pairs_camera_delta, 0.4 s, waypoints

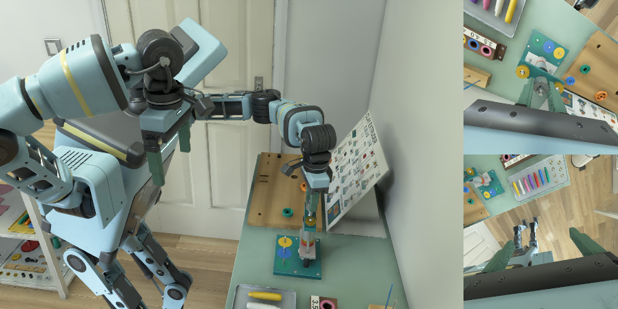R -113 13 745, 2 85 52, -30 50 -81, 110. L 223 137 1091, 2 85 52, -10 -52 85, 26. Base. Camera 904, -2 -85 -52

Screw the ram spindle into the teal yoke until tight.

R: position x=+0 y=+0 z=+0 | L: position x=+0 y=+2 z=+1 rotation rx=+0.9 ry=+40.5 rz=+25.1 grip=-26 | base forward=+0 left=+0 turn_left=+0.0
